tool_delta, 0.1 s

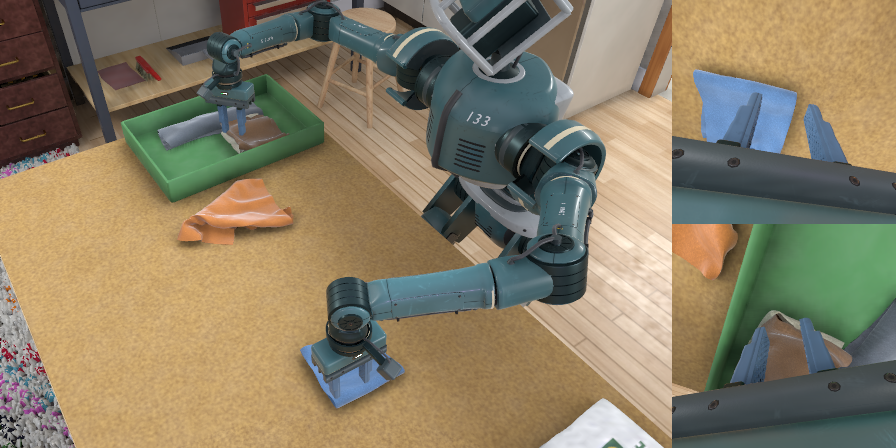R -248 901 1295, 1 100 -8, -95 3 30, 34. L 29 908 577, 3 100 2, -86 3 -51, 46. Base. Camera 999, 0 69 73, 100 -1 0

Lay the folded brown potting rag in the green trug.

R499496504498504516500 L500500500 B500500500
